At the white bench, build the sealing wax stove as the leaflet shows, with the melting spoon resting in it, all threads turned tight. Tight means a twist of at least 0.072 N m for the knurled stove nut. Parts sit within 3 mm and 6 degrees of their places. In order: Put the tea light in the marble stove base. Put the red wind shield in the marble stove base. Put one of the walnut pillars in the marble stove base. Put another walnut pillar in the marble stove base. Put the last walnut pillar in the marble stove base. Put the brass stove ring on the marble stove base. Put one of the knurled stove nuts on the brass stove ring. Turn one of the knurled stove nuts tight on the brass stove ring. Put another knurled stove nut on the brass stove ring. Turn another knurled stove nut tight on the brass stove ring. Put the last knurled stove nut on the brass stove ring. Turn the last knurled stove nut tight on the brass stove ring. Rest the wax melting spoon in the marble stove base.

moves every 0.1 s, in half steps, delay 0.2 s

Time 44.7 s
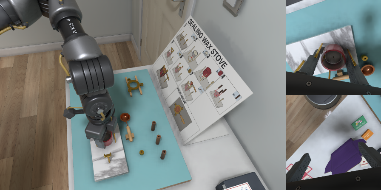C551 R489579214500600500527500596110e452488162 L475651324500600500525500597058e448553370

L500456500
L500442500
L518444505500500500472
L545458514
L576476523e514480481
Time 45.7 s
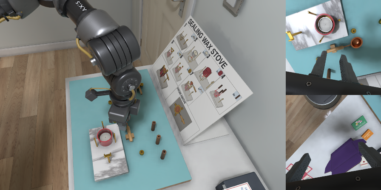C551 R489579214500600500527500596110e452488162 L494637330500600499525501597030e451544366

L578526526
L545532514
L519526507
L504514502
hold
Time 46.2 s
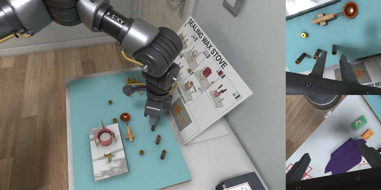C551 R489579214500600500527500596110e452488162 L516641337499600499525501597030e461549355

hold
hold
L502512499
L500524500e506508494
L500532500
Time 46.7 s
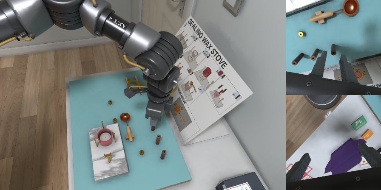C551 R489579214500600500527500596110e452488162 L516643337500600500525500597030e462550355

L500532500
L500528500
L500520500
hold
hold
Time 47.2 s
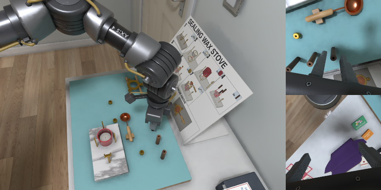C551 R489579214500600500527500596110e452488162 L516650337500600500525500597030e463554354

hold
L499500498500500500478
hold
L500500500
hold
hold
